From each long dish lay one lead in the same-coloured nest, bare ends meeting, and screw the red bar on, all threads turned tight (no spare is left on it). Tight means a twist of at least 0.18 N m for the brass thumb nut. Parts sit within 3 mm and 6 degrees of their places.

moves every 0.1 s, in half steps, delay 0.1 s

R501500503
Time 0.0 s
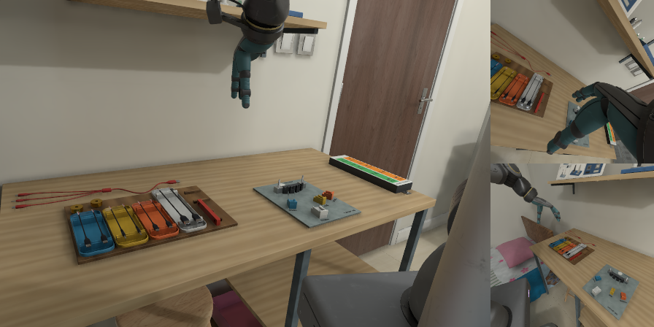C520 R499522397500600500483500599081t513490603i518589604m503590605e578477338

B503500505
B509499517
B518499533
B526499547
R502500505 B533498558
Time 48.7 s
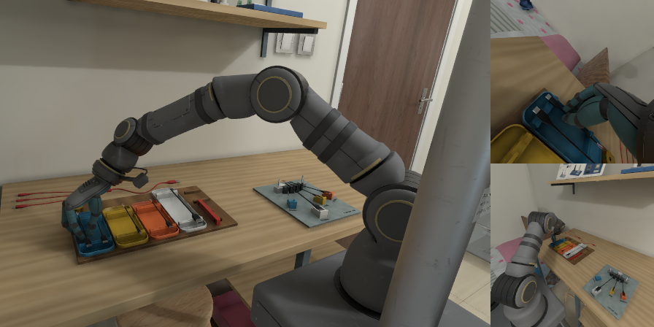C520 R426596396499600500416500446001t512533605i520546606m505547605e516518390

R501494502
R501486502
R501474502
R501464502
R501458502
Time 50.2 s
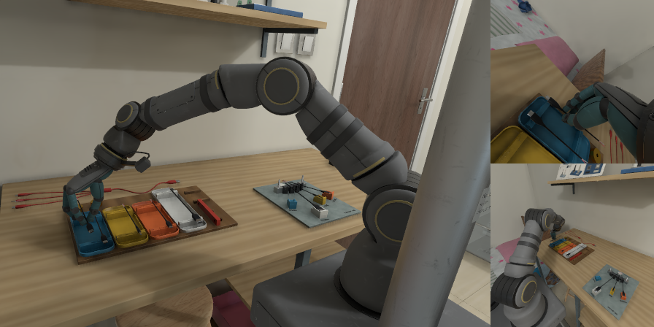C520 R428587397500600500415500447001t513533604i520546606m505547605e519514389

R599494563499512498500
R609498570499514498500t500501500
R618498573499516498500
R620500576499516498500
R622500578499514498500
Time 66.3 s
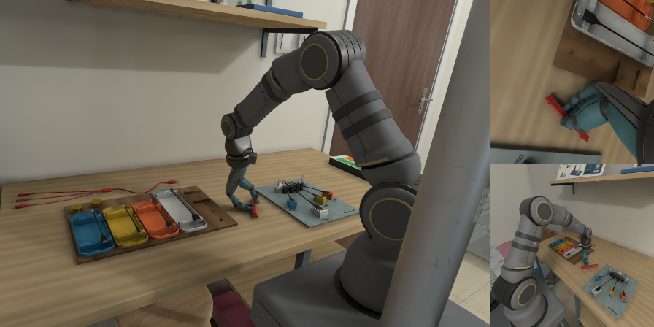C520 R512598447570571509428570500012t513526605i520550606m506550605e535503393

R489474499496498527500t500496500m500506500
R500480500494498539500i500503499
R507484502492498543500
R511488504492498546500
R514490504492498546500
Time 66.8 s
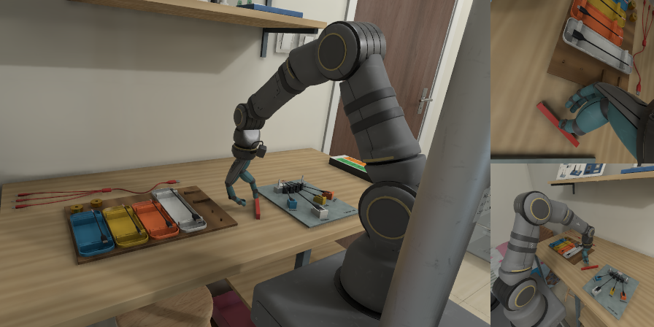C520 R510594447553584507415553497023t513522605i520557605m506557605e541499392

R514492504492498546500
R517492504494498545500
R517494504494498545500
R515494505492498546500
R514494504492496546500
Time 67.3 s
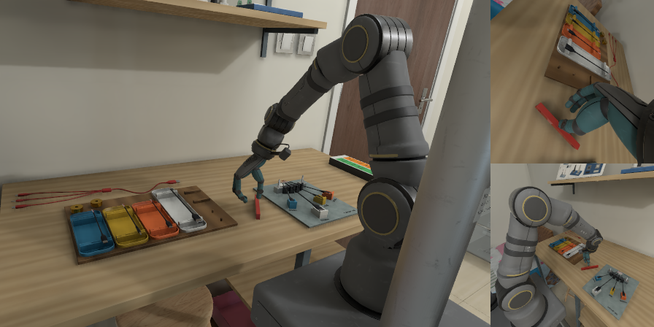C520 R512593447524597503403524494023t513522605i520557605m506557605e551496392

R514494504494496545500
R511496504496498532500
hold
hold
hold
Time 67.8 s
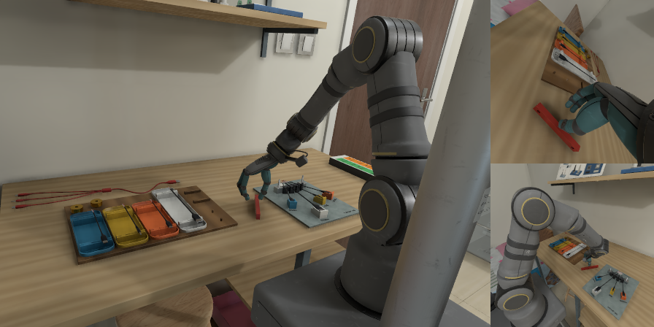C520 R513592448500600500400500492023t513522605i520557605m506557605e557496395

hold
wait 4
R511506501499506514500
R521514500498512525500
R524530500496514527500
R517542501498510520500
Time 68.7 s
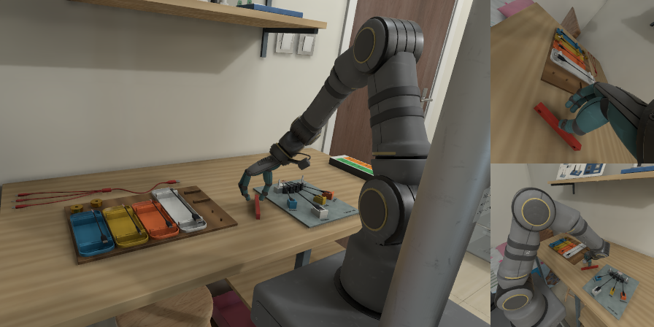C520 R514593447495600500400495495023t513522605i520557605m506557605e558496395

R508536501e498514525
hold
hold
hold
hold
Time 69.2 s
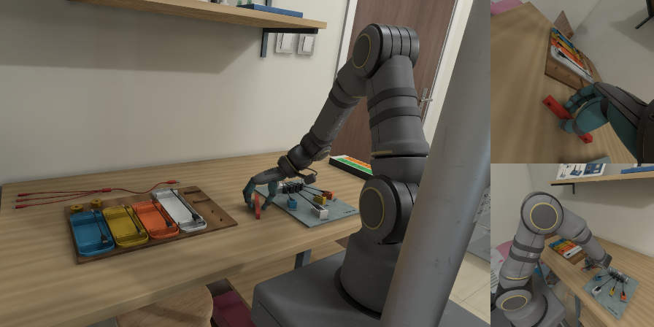C520 R516599448486599500401486499023t513522605i520557605m506557605e559498400

Rt500504500i500498500m500497500
Rt500506500i500496500m500495500
Rt500506500
Rt500506500i500496500m500495500
Rt500505500i500496500m500495500
Rt500505500i500496500m500495500
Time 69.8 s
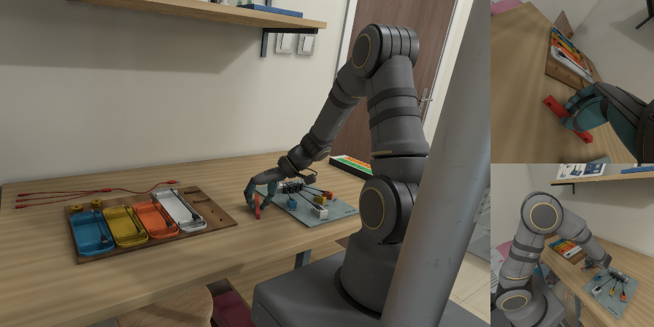C520 R516599447486599500401486499013t513528605i520553605m506552605e558498400

Rt500505500i500496500m500495500
Rt500500499i500496500m500500499
Rt500505498i499499500m499498499
Rt501509497i499498499m499496498
Rt501511497
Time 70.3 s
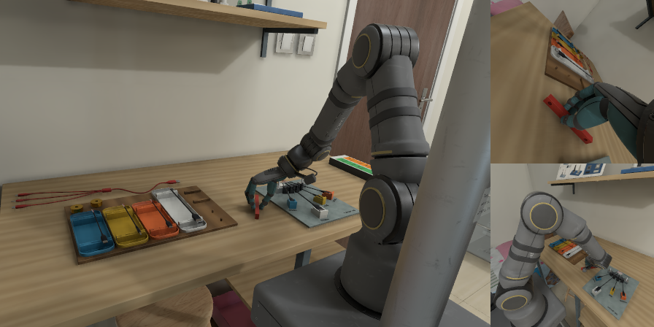C520 R516599447486599500401486499008t513529605i520550606m506550605e558498399

hold
Ri499496498
Rt500508497m500495498
hold
R498500501500500494500
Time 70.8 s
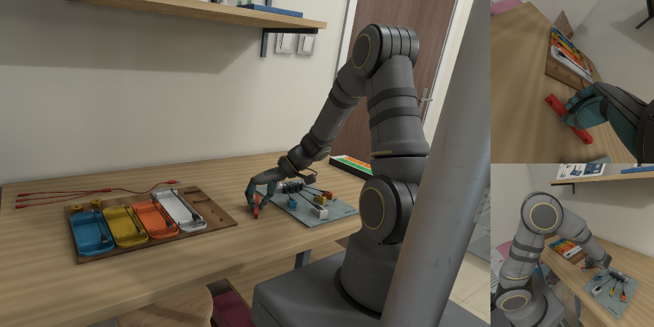C520 R516599447486599500401486499006t513531605i520550605m505549606e558498400

R497500503500500487500
R494500502500500476500
R490500501500500466500
R487500500500500457500
R487500500502500453500
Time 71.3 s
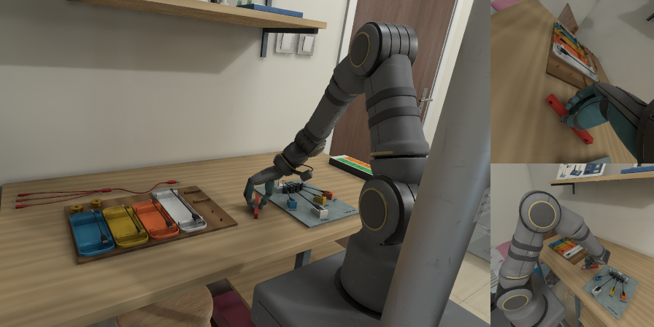C520 R516599448497600499400497499006t513531604i519550605m505549605e557497398

R487500500501500452500
R486502502502500451500i500497500
R486504502502502451500
R486504502502502451500
R489504502502502453500
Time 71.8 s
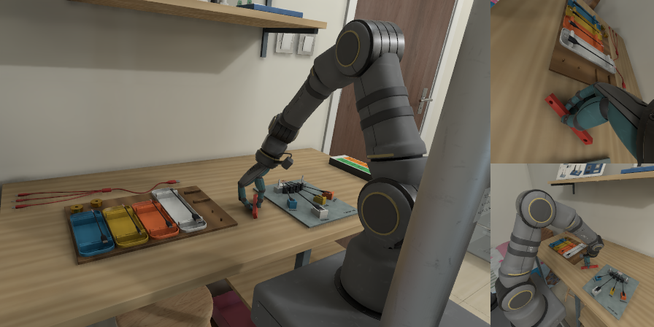C520 R514599447530596500404530499006t513531604i520550605m505549605e549498395

R491506502502500459500
R494506502503500466500
R496504501502500475500
R497504500501500483500
hold
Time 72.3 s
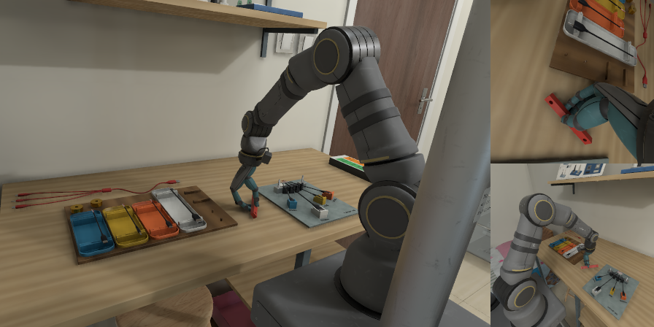C520 R513599448554584501416554500006t513531604i520550605m505549605e540501394

hold
hold
hold
R500502500t500507498i500498499m500497499
R497502500t500502500i500499500m500499500
R493502501t500499500i500501500m500501500
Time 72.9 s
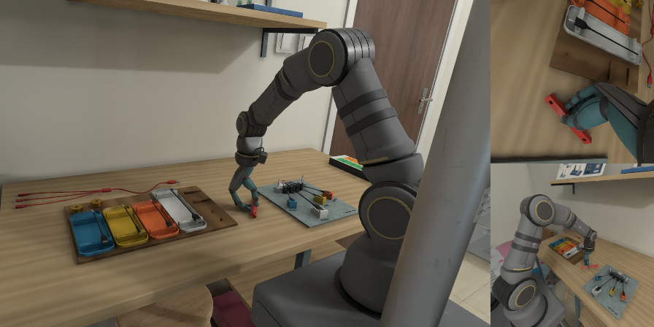C520 R513599448558582501418558500006t513530605i520550605m505549605e538501394

R490500501t500499500i500502500m500502500
R486500499t500499500i500503500m500503500
R483498499t500498499i500503500m500504500
R480494498498500501500i500503500
R480488501498500504500m500504500
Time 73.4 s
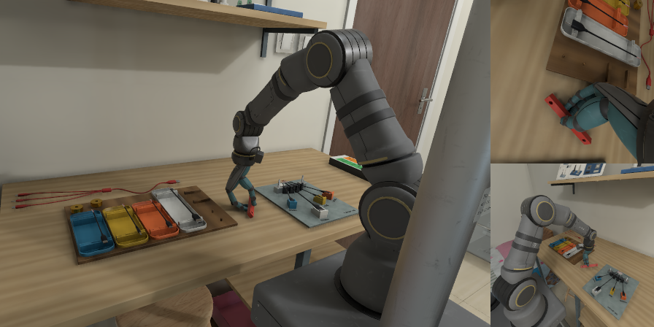C520 R510599448558582501418558500011t513528605i520552605m505550605e538502394

R486482502499502514500i500501500
R493478501499504527500i500499500m500501500
R500478500500504537500
R506478500500504543500m500499500
R511480501499504545500
